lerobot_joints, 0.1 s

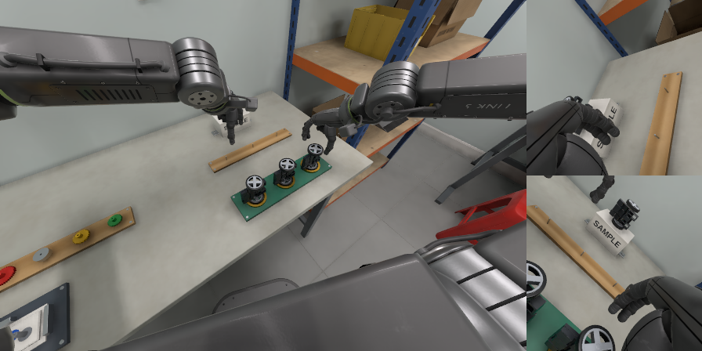R joints -15 116 17 133 -94 41 -142, 433 -247 900, 0 1 -100, 93 38 1, 59, tips 13 3 104, 20 75 105, 5 75 105, -8 34 55, -18 32 50. L joints 117 20 -105 106 77 -63 72, 501 -42 932, 1 -1 -100, -94 35 -1, 64, tips 13 -1 105, 20 -77 106, 6 -78 106, -8 -34 55, -18 -33 50. Torso joints 562. Base. Camera 125 -20 1224, 59 -15 -80, -25 -97 0
{"right_j1.pos": -14.9, "right_j2.pos": 115.7, "right_j3.pos": 16.6, "right_j4.pos": 132.9, "right_j5.pos": -94.3, "right_j6.pos": 41.1, "right_j7.pos": -141.7, "right_grip.pos": 73, "right_thumb_x.pos": 12.7, "right_thumb_y.pos": 3.5, "right_thumb_z.pos": 104.1, "right_index_x.pos": 20.2, "right_index_y.pos": 74.8, "right_index_z.pos": 105.1, "right_middle_x.pos": 5.1, "right_middle_y.pos": 75.3, "right_middle_z.pos": 105.3, "right_ring_x.pos": -8.5, "right_ring_y.pos": 33.6, "right_ring_z.pos": 55.4, "right_little_x.pos": -18.2, "right_little_y.pos": 32.4, "right_little_z.pos": 49.9, "left_j1.pos": 117.5, "left_j2.pos": 19.6, "left_j3.pos": -104.7, "left_j4.pos": 106.0, "left_j5.pos": 77.5, "left_j6.pos": -63.1, "left_j7.pos": 72.5, "left_grip.pos": 80, "left_thumb_x.pos": 12.6, "left_thumb_y.pos": -0.6, "left_thumb_z.pos": 104.9, "left_index_x.pos": 20.2, "left_index_y.pos": -77.4, "left_index_z.pos": 105.5, "left_middle_x.pos": 5.6, "left_middle_y.pos": -77.8, "left_middle_z.pos": 105.8, "left_ring_x.pos": -7.9, "left_ring_y.pos": -33.8, "left_ring_z.pos": 55.0, "left_little_x.pos": -17.8, "left_little_y.pos": -32.6, "left_little_z.pos": 49.7, "t1.pos": 561.8, "forward.pos": 0.0, "left.pos": 0.0, "turn_left.pos": 0.0}

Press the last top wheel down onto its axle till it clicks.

{"right_j1.pos": -14.7, "right_j2.pos": 115.4, "right_j3.pos": 16.1, "right_j4.pos": 133.3, "right_j5.pos": -94.9, "right_j6.pos": 41.2, "right_j7.pos": -141.5, "right_grip.pos": 73, "right_thumb_x.pos": 12.7, "right_thumb_y.pos": 4.3, "right_thumb_z.pos": 104.5, "right_index_x.pos": 20.2, "right_index_y.pos": 74.6, "right_index_z.pos": 105.0, "right_middle_x.pos": 5.1, "right_middle_y.pos": 75.7, "right_middle_z.pos": 105.3, "right_ring_x.pos": -8.6, "right_ring_y.pos": 32.9, "right_ring_z.pos": 54.9, "right_little_x.pos": -17.7, "right_little_y.pos": 32.4, "right_little_z.pos": 49.2, "left_j1.pos": 117.5, "left_j2.pos": 19.6, "left_j3.pos": -104.7, "left_j4.pos": 106.0, "left_j5.pos": 77.4, "left_j6.pos": -63.1, "left_j7.pos": 72.5, "left_grip.pos": 80, "left_thumb_x.pos": 12.6, "left_thumb_y.pos": -0.7, "left_thumb_z.pos": 105.0, "left_index_x.pos": 20.1, "left_index_y.pos": -76.9, "left_index_z.pos": 105.3, "left_middle_x.pos": 5.5, "left_middle_y.pos": -77.4, "left_middle_z.pos": 105.8, "left_ring_x.pos": -7.9, "left_ring_y.pos": -33.8, "left_ring_z.pos": 55.1, "left_little_x.pos": -17.6, "left_little_y.pos": -32.7, "left_little_z.pos": 49.8, "t1.pos": 561.8, "forward.pos": 0.0, "left.pos": -0.1, "turn_left.pos": 0.0}
